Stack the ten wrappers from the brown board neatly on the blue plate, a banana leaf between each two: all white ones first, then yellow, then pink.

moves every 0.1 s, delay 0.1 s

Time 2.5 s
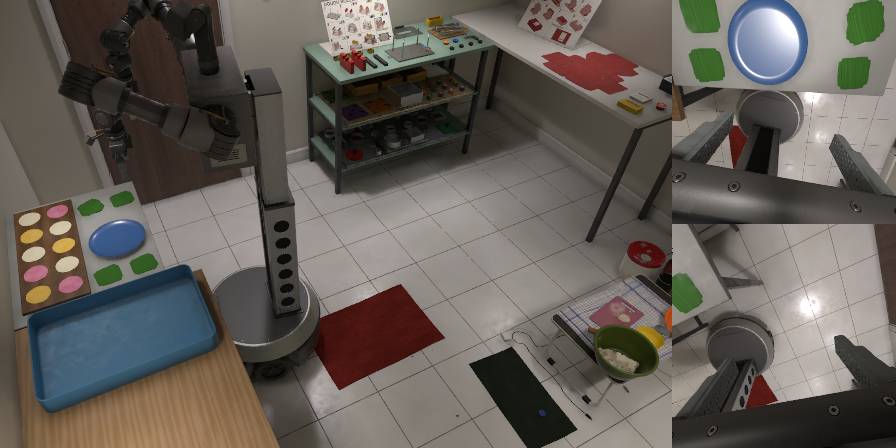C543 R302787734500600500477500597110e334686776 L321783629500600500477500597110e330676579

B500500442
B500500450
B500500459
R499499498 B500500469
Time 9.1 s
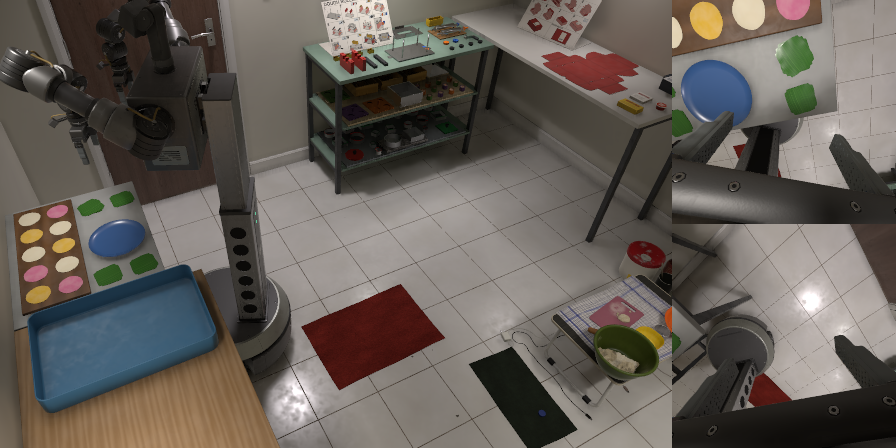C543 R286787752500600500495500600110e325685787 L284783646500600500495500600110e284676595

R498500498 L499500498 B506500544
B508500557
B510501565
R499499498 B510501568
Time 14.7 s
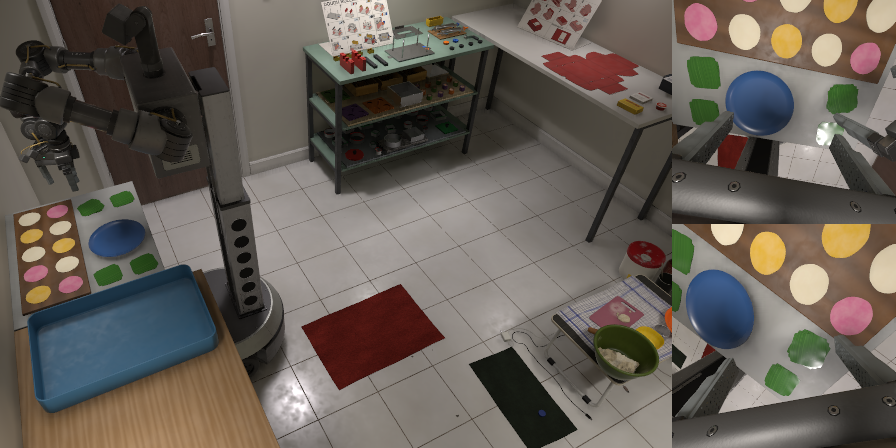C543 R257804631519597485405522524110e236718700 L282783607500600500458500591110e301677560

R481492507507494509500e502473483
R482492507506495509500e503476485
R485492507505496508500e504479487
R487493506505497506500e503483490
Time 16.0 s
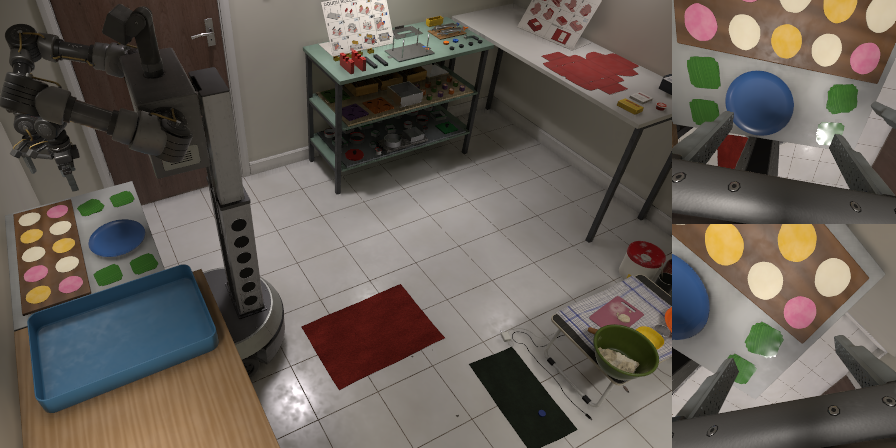C543 R245798636500600500401500515110e238699689 L282782607500600500458500591110e301676560

R497507478500500500460 L518509488500449500460
R497508472500501500460 L523512485500449500460e499509483
R497510470500501500469 L526514483500449500460e499510483
R496512470 L526515483500449500464e499512483
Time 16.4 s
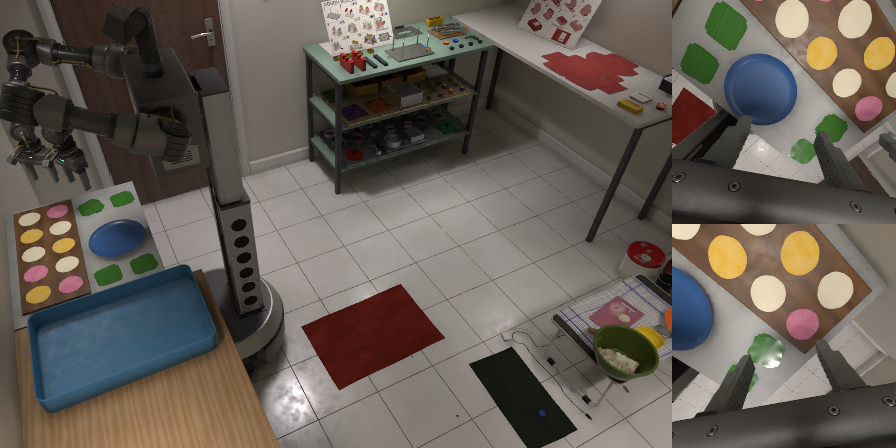C543 R243801626500600500401500516056e238703678 L290787602500600500407500537057e300682552

R496513470 L526516484500449500500e499514484
R496513470500501500500 L526517484500449500500e499514486
R496514470 L526517484500449500500e498515487
R496515470500501501500 L525518484500449500500e498515489
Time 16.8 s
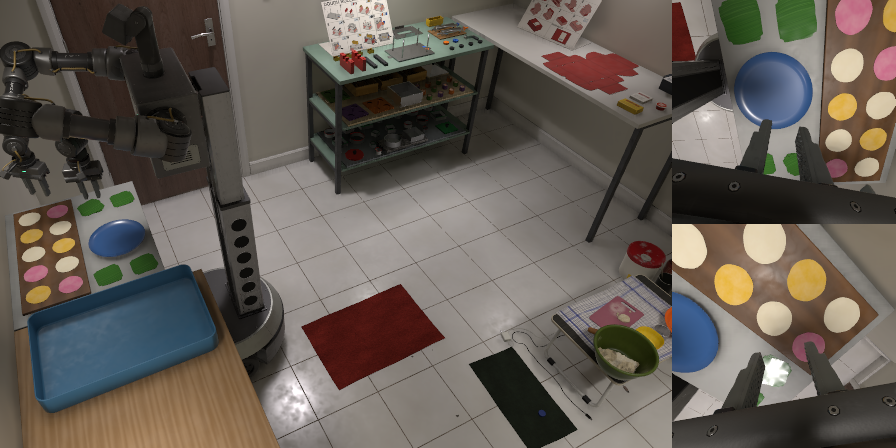C543 R242806615501600500401501517047e239707668 L300793596500600500404500472029e300686547

R496515471 L524519485500449500500e497517491
R496516472 L525520485500449500500e497518492
R496517472499501500500 L524520485500449500500e497519493
R496519473 L523521485500449499500e497520494
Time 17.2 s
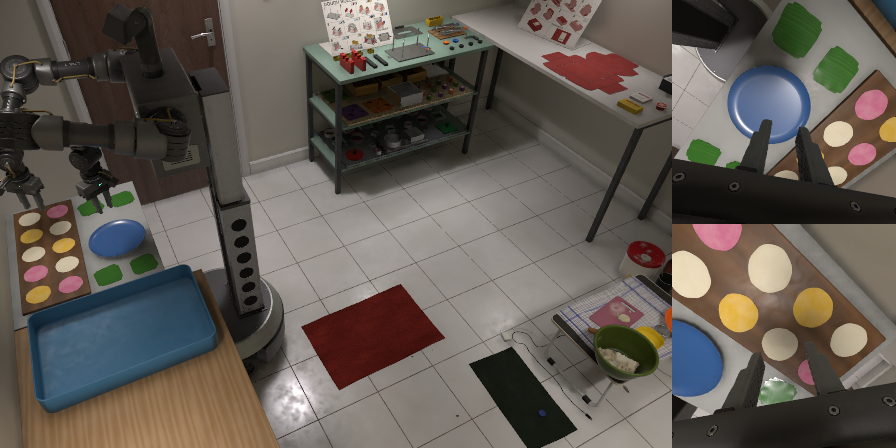C543 R240813603500600500402500518047e243713656 L311801589500600500449500414029e299693543

R496519473 L523522485500448499500e497523495
R496520473500501501500 L523523486500449500500e496524496
R497521475 L522523486500449500500e497526496
R497521476 L521524487500449500500e498530493
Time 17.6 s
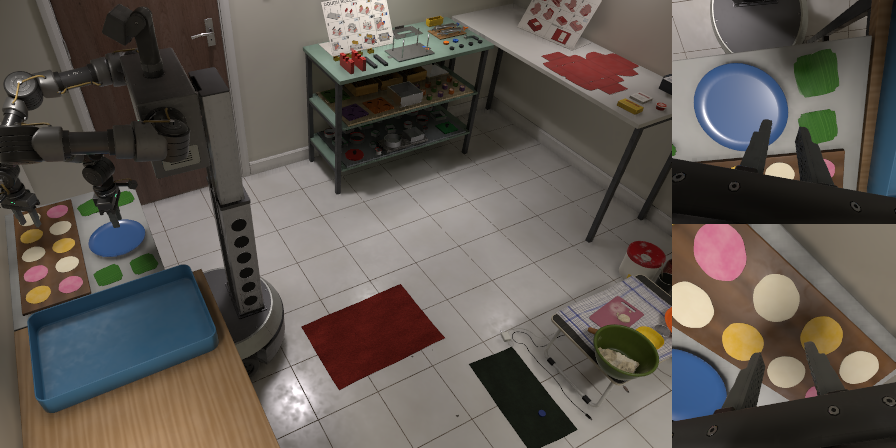C543 R238821591500600500402500519047e249721643 L321811582500600500522500402029e297703540

R497523479 L521525487500448500500e501539487
R497522482500501500500 L519526488500450500500e505545481
R498518487 L518527488500450500500e512551476
R500513492e512519491 L517527489499449500500e518555473
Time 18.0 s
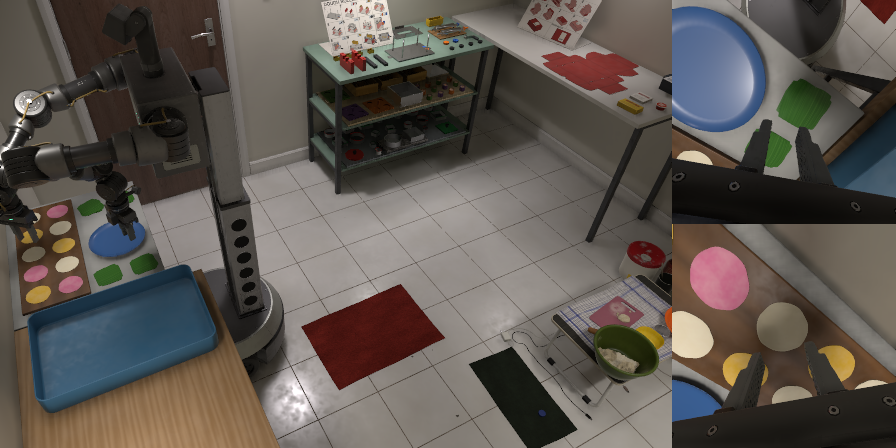C543 R237831582500600500402500520047e258731632 L329821577500600500583500444029e298719534

R500507496 L515527491499449500500e518549477
L512526493500449500500e521541480
L508520495500449500500e517528485
R500499501 L506514496500452500500
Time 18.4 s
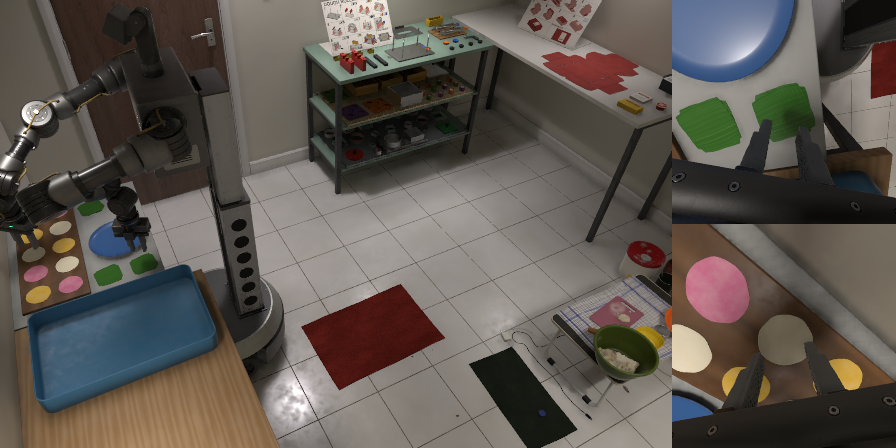C543 R237834579500600500402500520047e262736629 L335833573500600500599500515029e306740524

L503507498500470500500
hold
L500500501
hold
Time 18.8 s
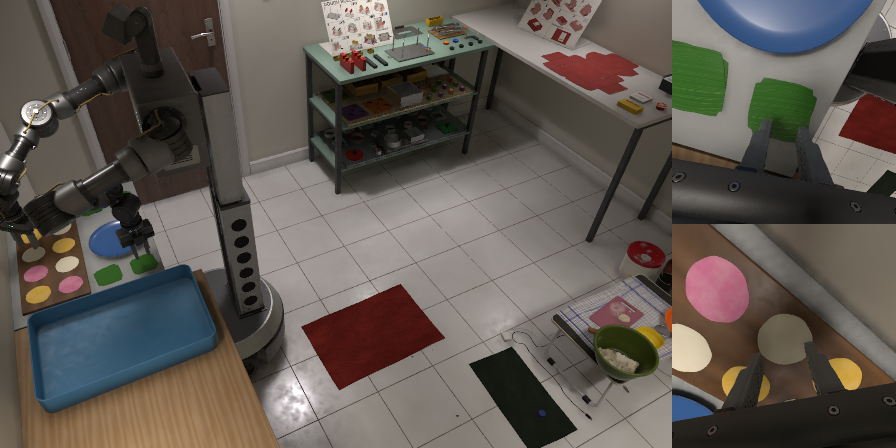C543 R237834580500600500402500520047e261736629 L337837572500600500582500557029e309744521

hold
hold
R500510500
R500520500
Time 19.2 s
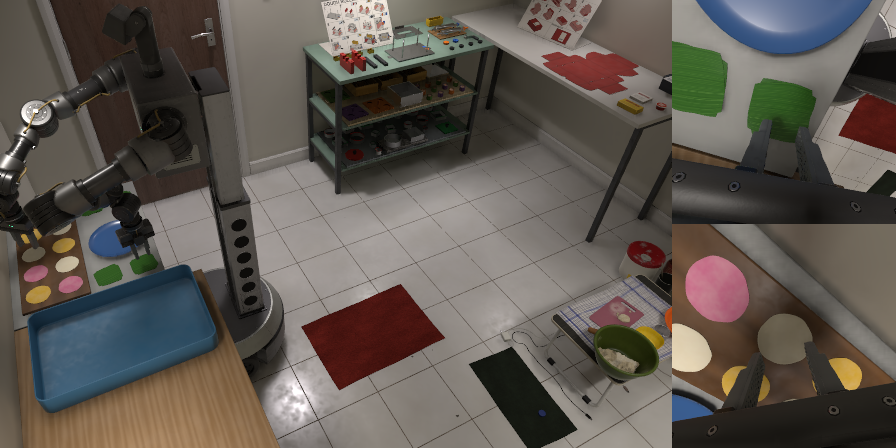C543 R236834580500600500402500520047e261736629 L337837572500600500582500557029e309744521

R500522500
R499519500
R500513500
R501508500
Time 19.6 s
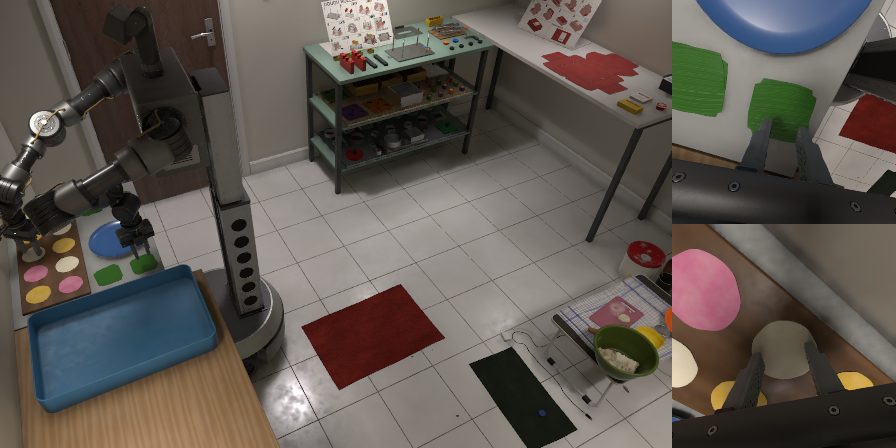C543 R236843580500600500402500520047e266744626 L337837572500600500582500557029e309744521

R500503500
hold
hold
R500501501500501500490
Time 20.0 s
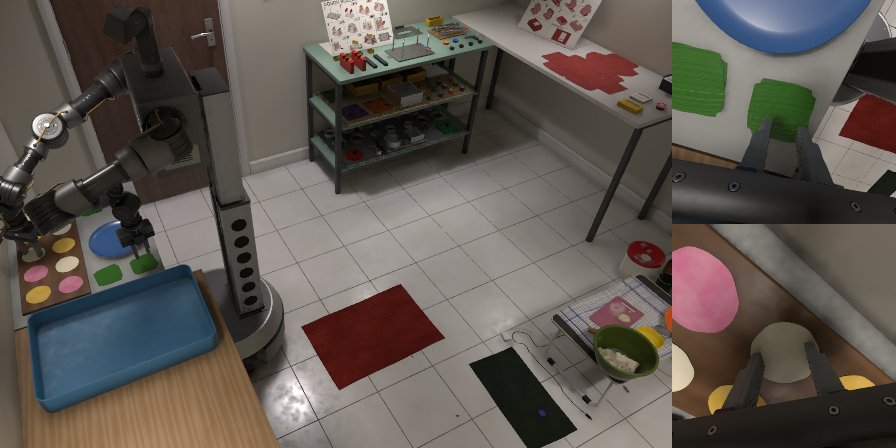C543 R236844580500600500402500520047e268746626 L337837572500600500582500557029e309744521

R500502501500501500490
R500502501500500500490
hold
R500502501500500500490
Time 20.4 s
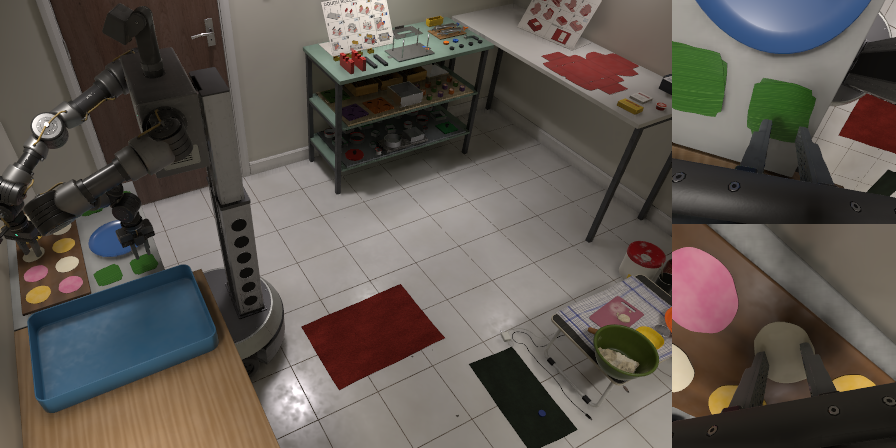C543 R236844580500600500402500521037e268746626 L337837572500600500582500557029e309744521

R500502501500500500490
R500502501500500500490
R500502501500500500490
R500502501500500500490
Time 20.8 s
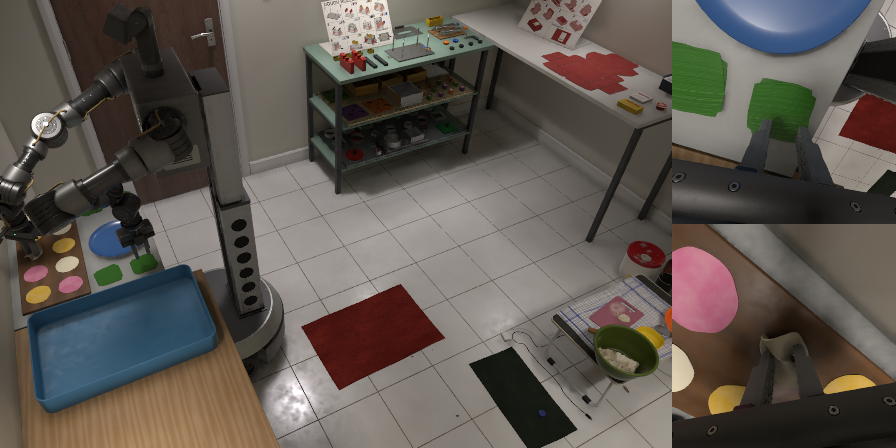C543 R237844580500600500402500521018e267745626 L337837572500600500582500557029e309744521

R500502501500500500491
R500502501500500500493
hold
hold
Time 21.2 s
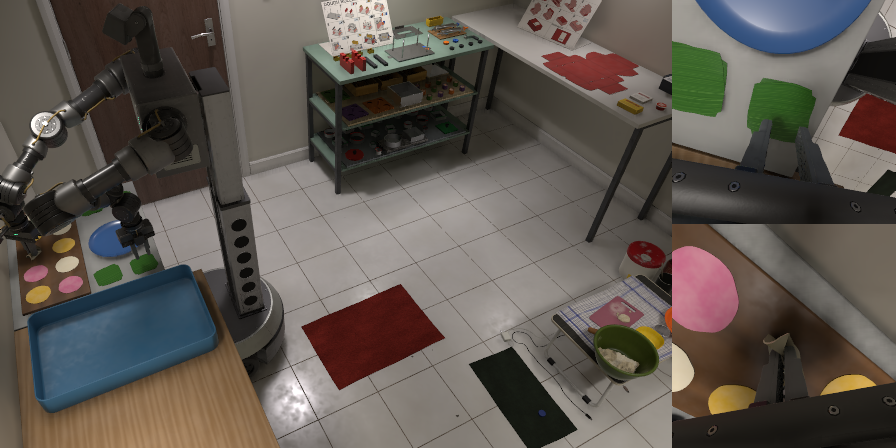C543 R237844580500600500402500521004e267745627 L337837572500600500582500557029e309744521

R502491502
R507480503
R518471507500501500500
R531470511e472468523
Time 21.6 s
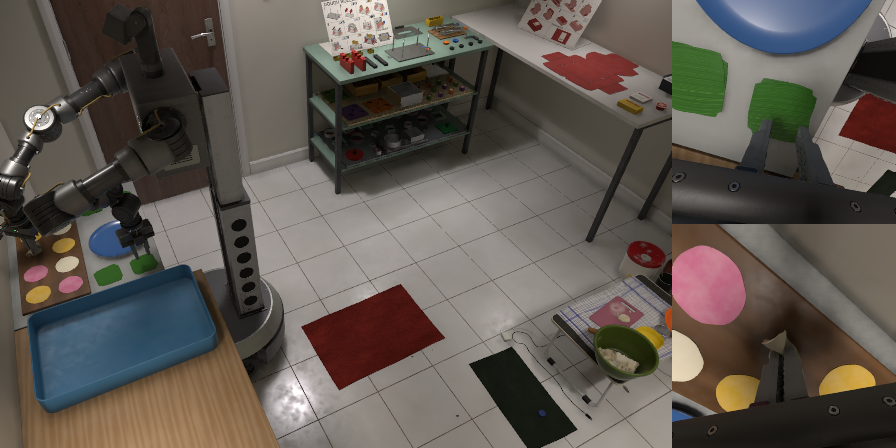C543 R240837581500600500402500521004e259738632 L337837572500600500582500557029e309744521

R542474514
R549483516500501499500
R553491517
R553496517501501499500
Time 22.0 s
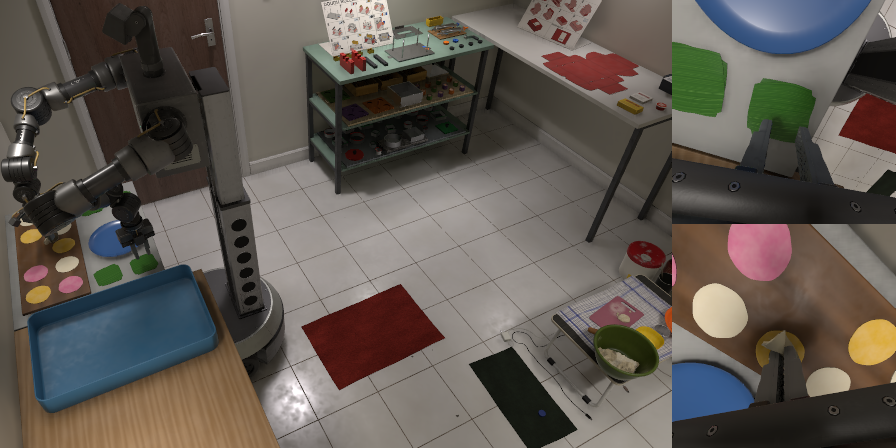C543 R257830587500600499403500522004e253731639 L337837572500600500582500557029e309744521

R553499517501502499500e500504501
R553501518e503504496
R554503518500501500500
R553504518500501500500
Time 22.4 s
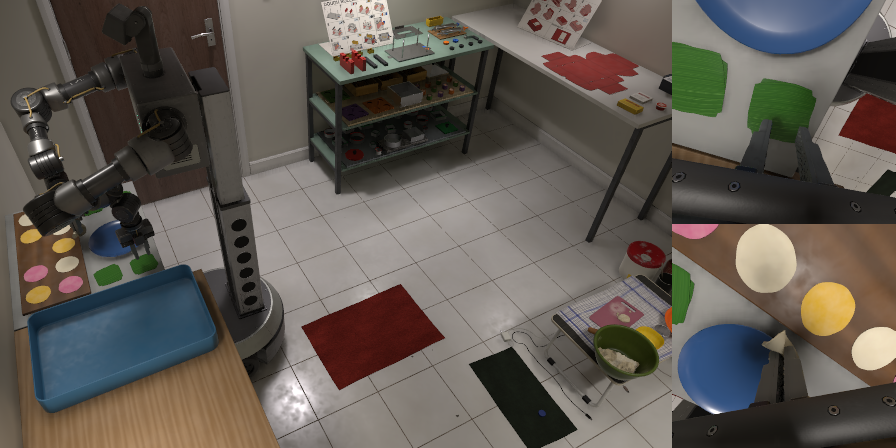C543 R279829594500600500403500524004e252732640 L337837572500600500582500557029e309744521

R550504516
R544505514501501499500
R534504511
R525503508500501500500
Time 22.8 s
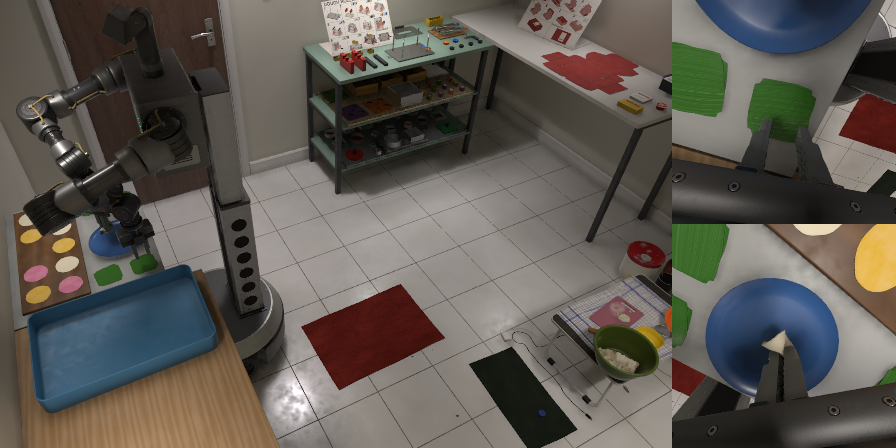C543 R300831600500600500403500526004e256738636 L337837572500600500582500557029e309744521

R513502504500501500500
R504501502
hold
hold
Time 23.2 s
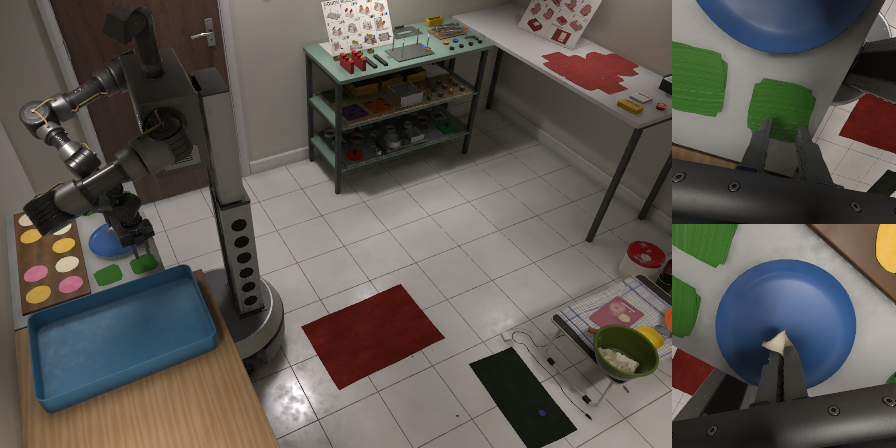C543 R304832602500600500404500527004e259740633 L337837572500600500582500557029e309744521

R499510501e502505500 L500508501500497500500
R499520501e502512502 L499515502500494500500e510518495
R499525501e503516503 L499518502500493500500e516525492
R499523500 L499516501500494500500e514520493
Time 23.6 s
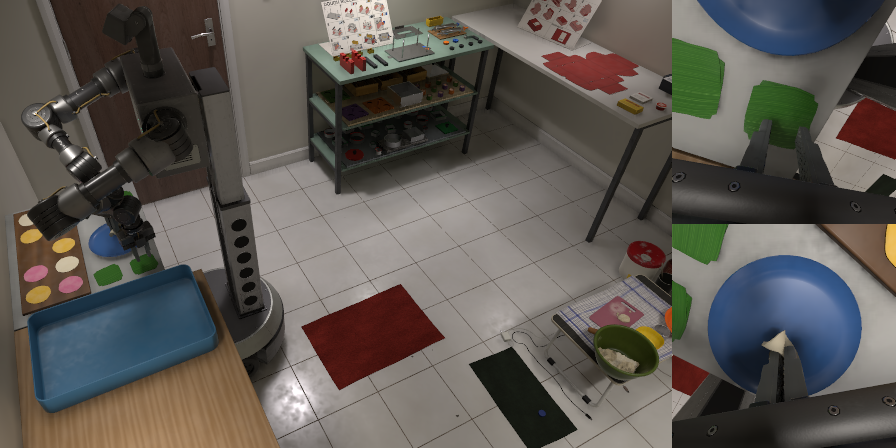C543 R304837602500600500404500527004e259742634 L337841572500600500579500561029e311748521

R499518500 L500513500e510513496
R500513501500500500507 L500510500e506508498
R500510501 L500507501e504506498
R500508500 L500505500e504505500
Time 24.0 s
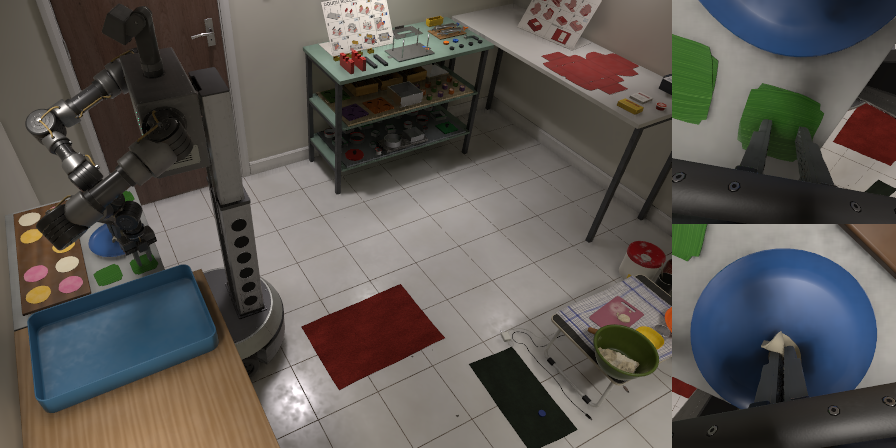C543 R304845602500600500404500527010e260748635 L337846572500600500576500564029e316754518

R500505500
hold
hold
hold
hold
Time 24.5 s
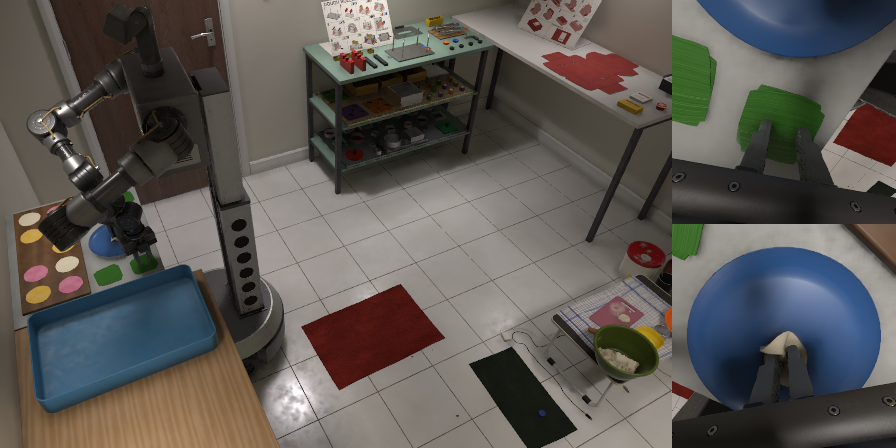C543 R304846602500600500404500526011e261749635 L337847572500600500576500564029e316755518

hold
R500502500500500500536 L500501500500500500490
L500501499500500500490
R500503500 L501501499500500500490
L501501499500500500490
L501501499500500500491
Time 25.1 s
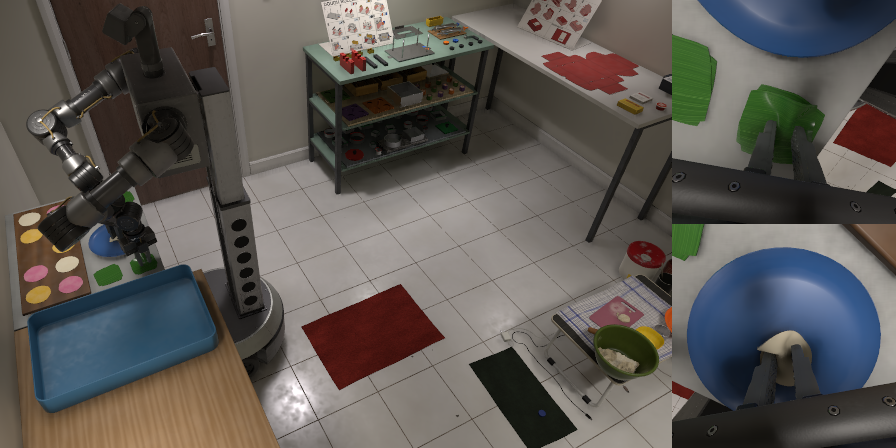C543 R304846602500600499404500526025e260749635 L337847572500600500576500565019e317755518

L501501499500500500491
hold
hold
L500501499500500499494
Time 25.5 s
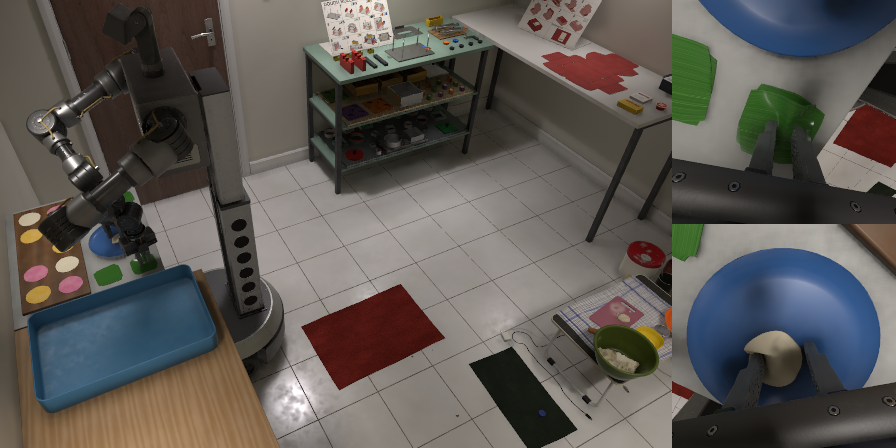C543 R304846602500600499404501526046e260749635 L337847572500600500576500565012e317755517

L500502500500500499495
hold
L500501500
hold
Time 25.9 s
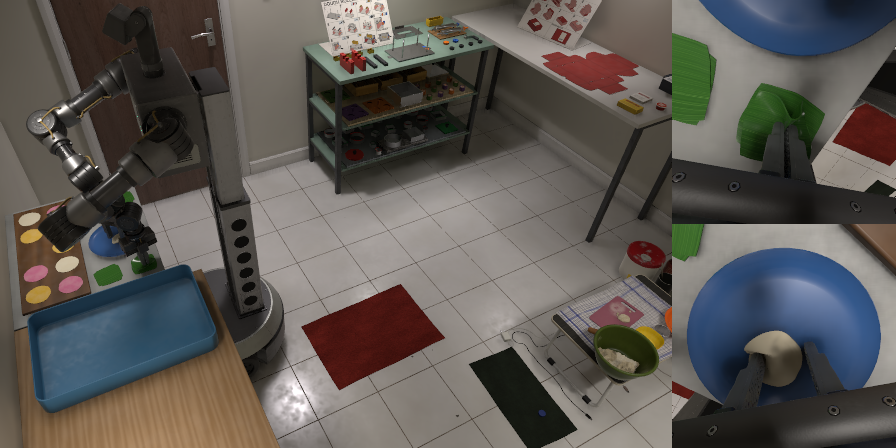C543 R304846602501600499404501526046e260749635 L337847572500600500576500565003e317755517

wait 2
R498492501 L499493500
R493482502 L498484501500499500500
R480475504 L493476505502496498500
R467474507 L488472509505491495500
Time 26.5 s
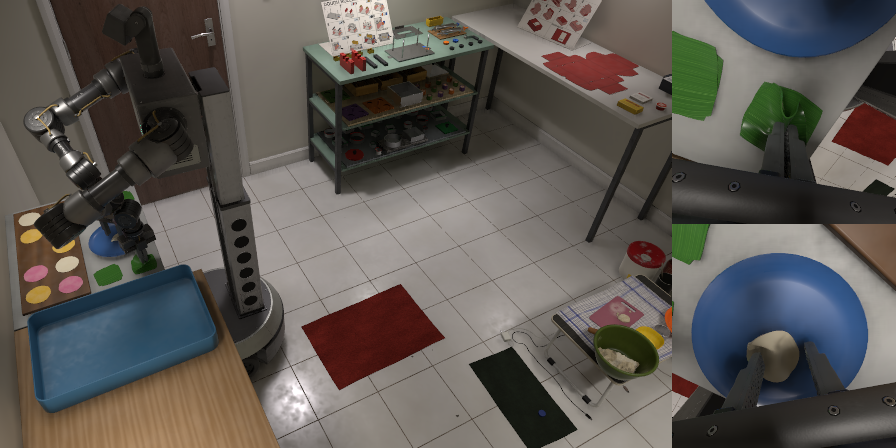C543 R302841602500600500404500526047e259747636 L336843572501600501575499566003e315753518

R456479510 L480473513507489493500
R451486511 L474478517507489493500
R448492511e479484531 L469484519507489493500
R447496511e482486530 L467490520508489494500
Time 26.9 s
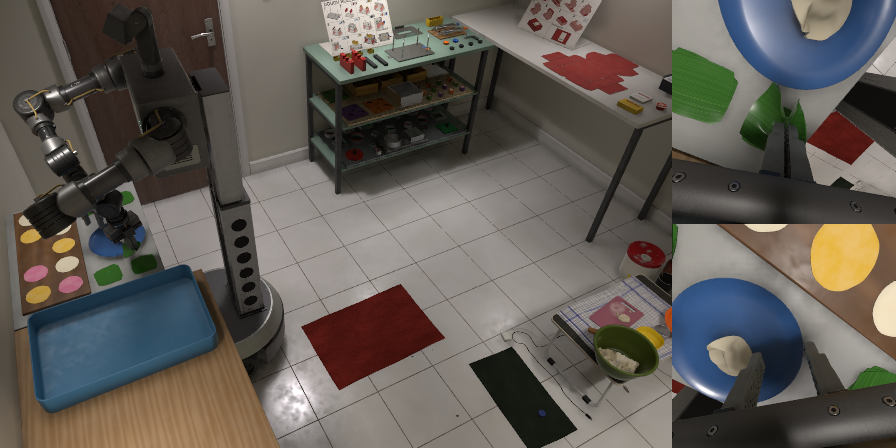C543 R283833607500600500404500526047e249738647 L327832578509599511564486576003e313741515

R447499511e485489528 L465495520508489495500
R449501510 L466498519508489495500
R451503510 L467500519509489495500
R456504509 L471502518509489496500
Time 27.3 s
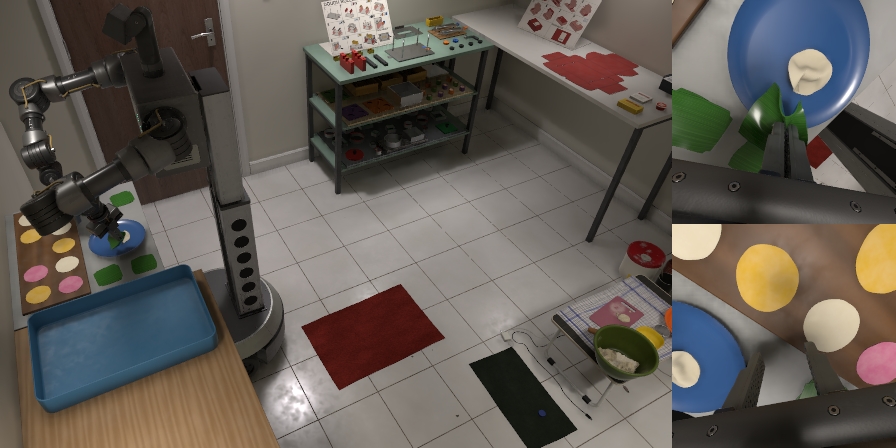C543 R261833611501600500404501526047e242733659 L313830587515596524549472583003e312738515

R465504508 L477502514509489496500
R476503505 L484502510508490497500
R489501502 L492501505505493498500
hold
